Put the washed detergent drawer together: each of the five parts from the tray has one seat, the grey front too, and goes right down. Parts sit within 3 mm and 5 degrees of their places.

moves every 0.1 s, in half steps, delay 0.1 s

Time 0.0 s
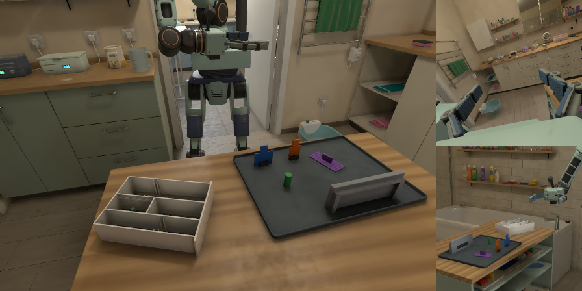C533 R532531446596507528528505404138e461453476

hold
B503498500
B513493500
B525486500
B537479500
B545474500
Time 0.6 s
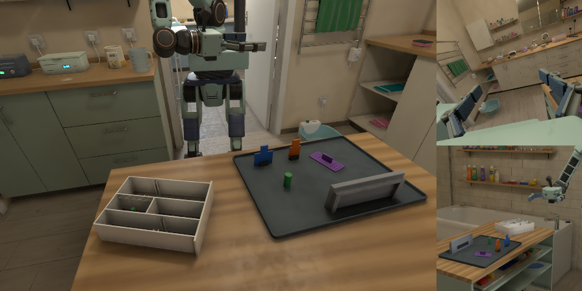C533 R528531440596507528528505404138e459453471

B551471500
B553470499
B553470499
B549472500
B541477500
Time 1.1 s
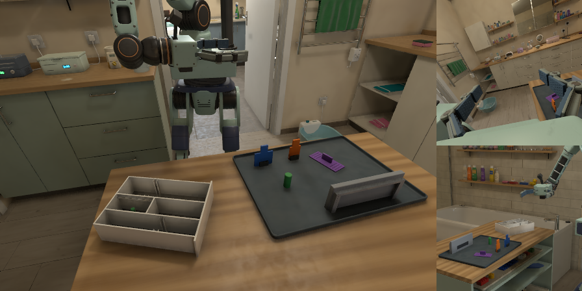C533 R511531412596507528528505404138e443453444

B531482500
B520489500
B508495500
hold
hold
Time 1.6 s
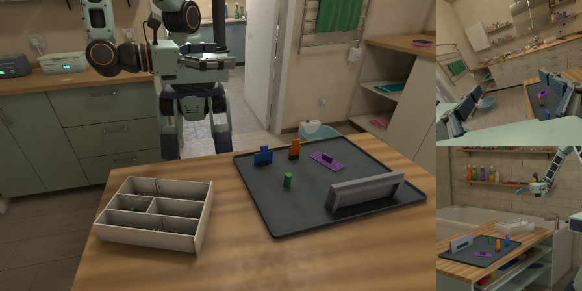C533 R504531400596507528528505404138e434453429

hold
hold
hold
hold
R509508496498500503500
R520520494496500510460
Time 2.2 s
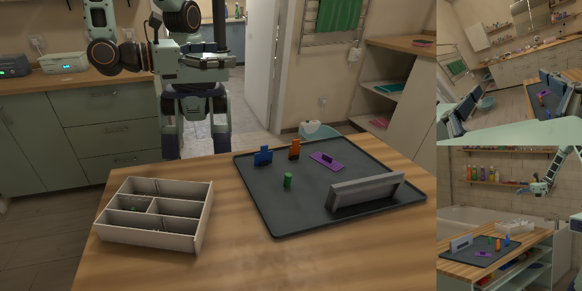C533 R504531400596507528528505404138e434453430

R540536490494500517460
R556550483491500525460
R568562479490500531460
R572568477489502533460
R574570476488502535460
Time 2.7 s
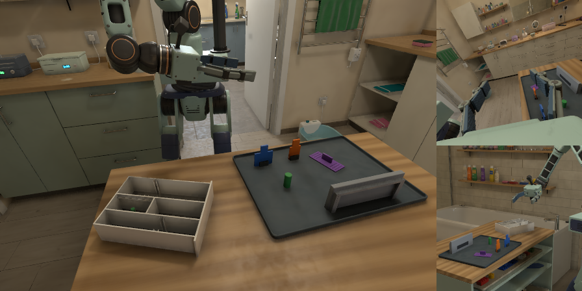C533 R516542397593525528527504404097e442452427

R574572476486502536460
R572572477486502536461
R572574477488502535500
R570574476488502535500
R567572476488504535500
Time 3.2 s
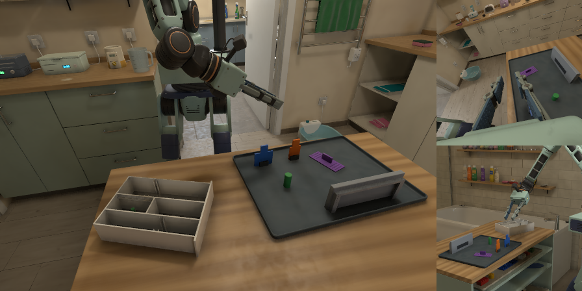C533 R536561390580555523526502404029e459452422

R557564481490504531500
R545556486491502525500
R528542489493502519500
R513526494495502511500
R504512498497502505500
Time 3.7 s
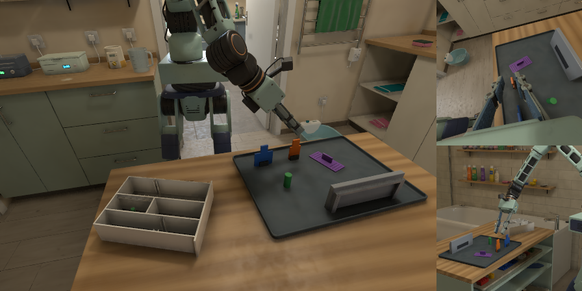C533 R550578386564575517525501403029e476455419

hold
hold
hold
hold
R502510501
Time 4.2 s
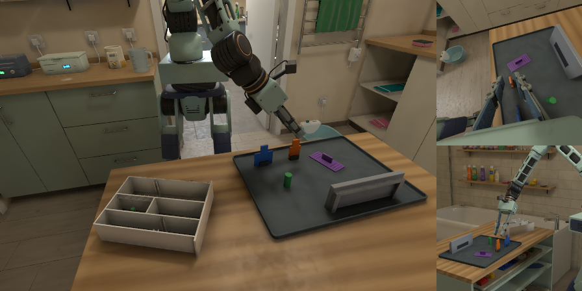C533 R550579386562577515524500403029e477455419

R503522502
R507536504
R510542504498502499500
R508534503
R505522503
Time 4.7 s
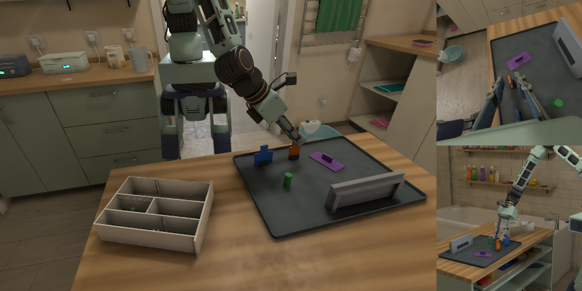C533 R552587386563577515523500403029e478460416

hold
R502504501
R500500500
R500500500500500500470
hold
hold
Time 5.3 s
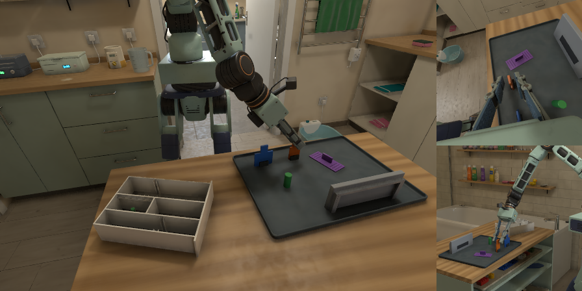C533 R552589387563577514523499403028e477462414

hold
hold
hold
hold
hold
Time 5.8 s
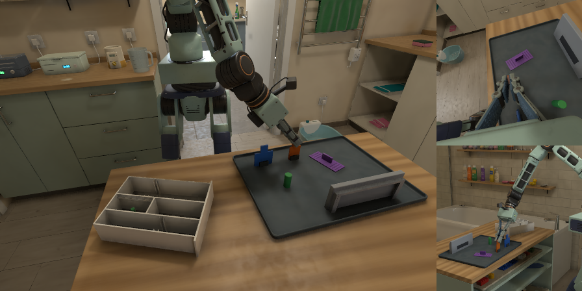C533 R552589387563577514523499403005e477462414

R500492500
R500480500
R500468500
R497462498499502502500
R484468488500512504500
R469476478499522509500
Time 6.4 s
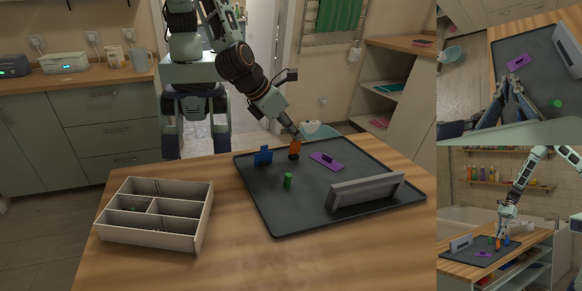C533 R552583386562577513522499403004e478457418

R456482468500530512500
R450486464499534513500
R447488460499536513500
R447490460501536513500
R445490460501538513500
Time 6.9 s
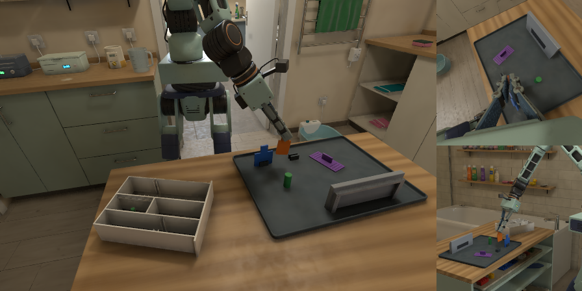C533 R541578378556583496495499400004e477449426

R443490459502538511500
R443490459504536509500
R444492458504536509500
R444492458502538508500
R443492459500538507500
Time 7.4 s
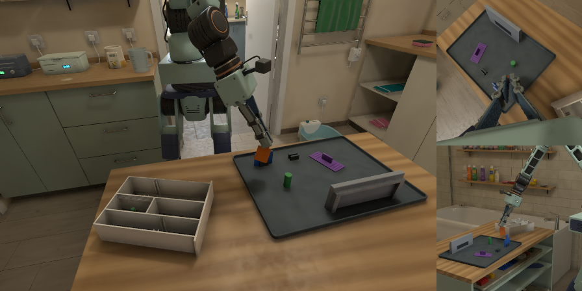C533 R525575367544588482461500408004e479444431

R441494458501538506500
R441494458501540503500
R441494458500540500500
R443492459500538500500
R441494458497538501500
